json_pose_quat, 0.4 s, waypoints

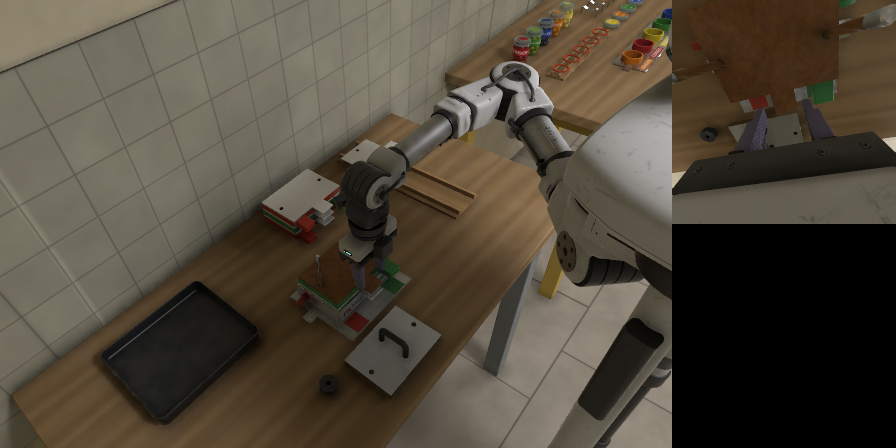R 547 196 97, -1 0 -100, 19 -98 0, 50. Base. Camera 53 582 856, 60 -39 -70, -60 -80 -7
{"arm": {"position": [0.547, 0.196, 0.097], "rotation": [0.000, -0.995, -0.095, 0.003], "gripper": 0.050}, "base": [0.000, 0.000, 0.000]}

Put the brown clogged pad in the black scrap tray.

{"arm": {"position": [0.547, 0.195, 0.070], "rotation": [0.001, -0.995, -0.095, 0.002]}}
